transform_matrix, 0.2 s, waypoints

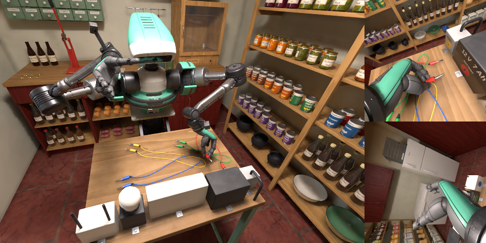R 510 -146 493, 81 57 14, 58 -73 -36, 96, tips 15 -12 123, 21 106 124, 4 106 125, -13 107 122, -28 104 102. L 483 182 70, 34 -17 -92, 9 -97 21, 7, tips 15 -37 125, 23 -59 125, 6 -58 125, -10 -43 56, -22 -41 51. Base. Camera 980 -132 658, -77 28 -58, 30 95 5
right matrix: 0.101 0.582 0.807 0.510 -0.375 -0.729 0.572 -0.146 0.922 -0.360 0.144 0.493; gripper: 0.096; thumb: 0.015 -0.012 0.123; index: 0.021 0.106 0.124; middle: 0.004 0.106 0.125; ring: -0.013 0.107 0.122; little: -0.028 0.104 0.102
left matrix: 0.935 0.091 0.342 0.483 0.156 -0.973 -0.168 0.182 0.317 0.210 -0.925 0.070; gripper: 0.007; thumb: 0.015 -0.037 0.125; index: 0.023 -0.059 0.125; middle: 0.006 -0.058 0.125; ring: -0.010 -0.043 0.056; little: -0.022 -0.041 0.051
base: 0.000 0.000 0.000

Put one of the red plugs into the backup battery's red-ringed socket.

right matrix: 0.101 0.582 0.807 0.509 -0.375 -0.729 0.573 -0.146 0.921 -0.361 0.144 0.493
left matrix: 0.941 0.090 0.325 0.485 0.154 -0.972 -0.175 0.182 0.300 0.215 -0.929 0.068; gripper: 0.000; thumb: 0.016 -0.052 0.120; index: 0.022 -0.051 0.122; middle: 0.005 -0.050 0.121; little: -0.021 -0.041 0.051
